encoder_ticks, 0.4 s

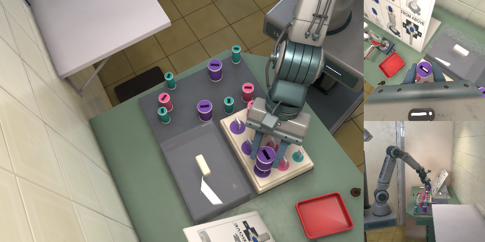R joints -5 13 17 116 -12 20 -169, 562 183 162, 49 18 -85, 33 -94 -1, 37. Torso joints 478. Camera 781 285 874, -20 -37 -91, -70 70 -13
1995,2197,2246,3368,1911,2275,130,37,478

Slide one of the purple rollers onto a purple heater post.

1974,2201,2228,3377,1884,2261,157,0,478
